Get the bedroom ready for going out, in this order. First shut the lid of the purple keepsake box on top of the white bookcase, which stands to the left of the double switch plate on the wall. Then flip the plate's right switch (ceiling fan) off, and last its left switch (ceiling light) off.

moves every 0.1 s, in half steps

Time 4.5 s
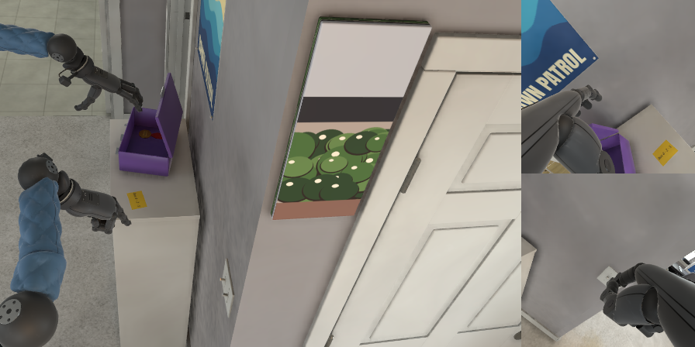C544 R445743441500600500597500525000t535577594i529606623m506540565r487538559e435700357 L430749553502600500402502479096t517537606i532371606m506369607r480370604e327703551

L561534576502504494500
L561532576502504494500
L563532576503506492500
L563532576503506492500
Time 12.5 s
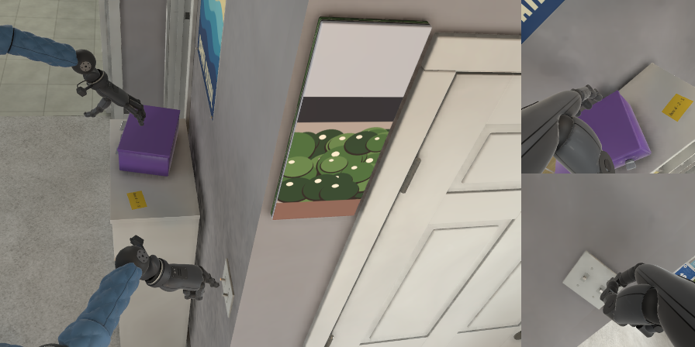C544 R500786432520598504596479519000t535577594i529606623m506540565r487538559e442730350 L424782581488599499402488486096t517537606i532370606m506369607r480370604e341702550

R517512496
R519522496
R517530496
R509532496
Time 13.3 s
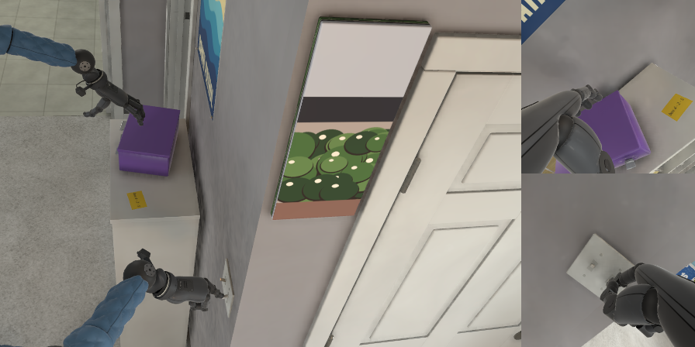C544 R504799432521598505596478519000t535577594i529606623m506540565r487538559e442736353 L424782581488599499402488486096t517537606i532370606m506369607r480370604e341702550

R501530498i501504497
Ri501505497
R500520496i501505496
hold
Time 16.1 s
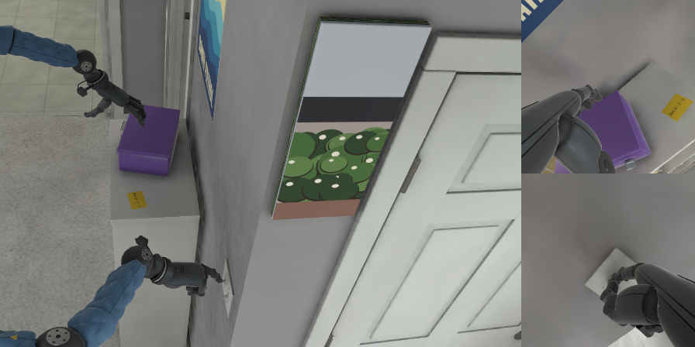C544 R501799443522597505596478519000t535577594i530610621m506540565r487538559e442738363 L425782581488599498402488486096t517537606i532370606m506369607r480370604e342702550

R452452486i500497501
R426454482i500501500
R411472479i500501500
R411484479
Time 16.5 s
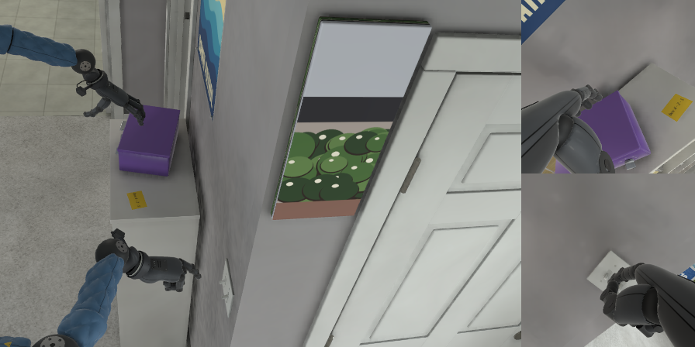C544 R485791440521598505596479519000t535577594i530610621m506540565r487538559e442732356 L424781581488599498402488486096t517537606i532370606m506369607r480370604e341702550

R421488483
R444492488
R463494491
R481496493
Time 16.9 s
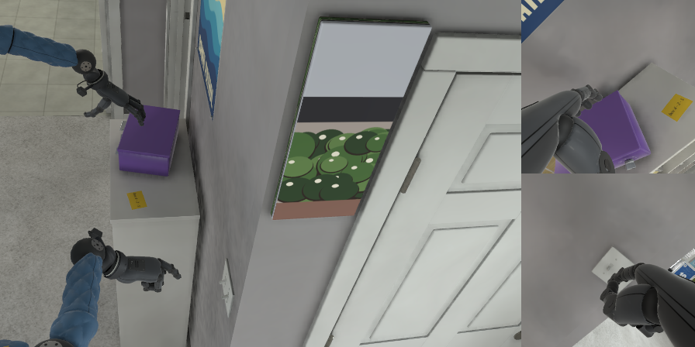C544 R474790438521598504596479519000t535577594i530610621m506540565r487538559e442731353 L424782581488599498402488486096t517537606i532370606m506369607r480370604e341702550

hold
hold
hold
hold
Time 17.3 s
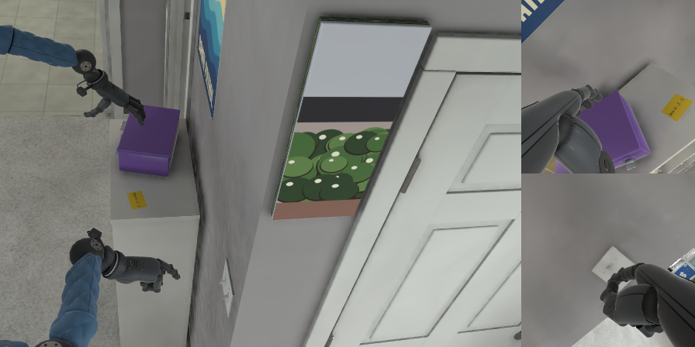C544 R474790437520598504596479519000t535577594i530610621m506540565r487538559e442731353 L424782581488599498402488486096t517537606i532370606m506369607r480370604e341702550

hold
hold
hold
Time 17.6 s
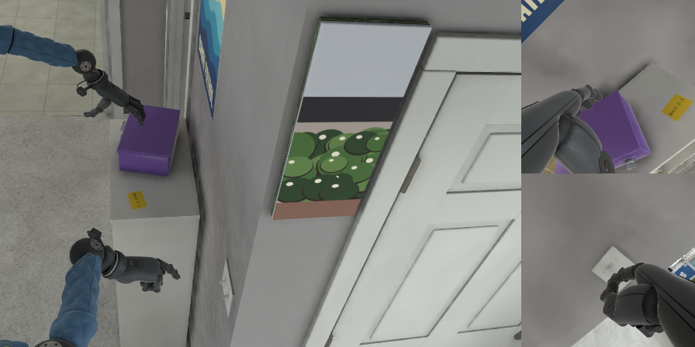C544 R474790437520598504596479519000t535577594i530610621m506540565r487538559e442731353 L424782581488599498402488486096t517537606i532370606m506369607r480370604e341702550

hold
hold
hold
hold
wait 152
done
